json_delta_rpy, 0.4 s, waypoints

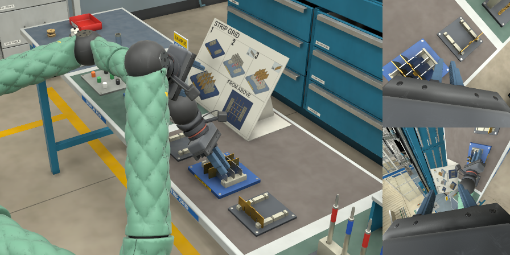R 660 -385 430, 72 41 -55, -55 -14 -82, 56. L 791 -322 94, 40 -45 -80, -75 -66 0, 16. Camera 108 -1406 1026, 40 75 -53, 88 -47 0

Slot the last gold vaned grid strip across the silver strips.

{"right": {"position": {"x": 0.2, "y": 0.1, "z": -0.1}}, "left": {"position": {"x": 3.0, "y": -30.7, "z": -1.5}, "rotation": {"roll": -0.1, "pitch": 0.0, "yaw": -25.0}}}
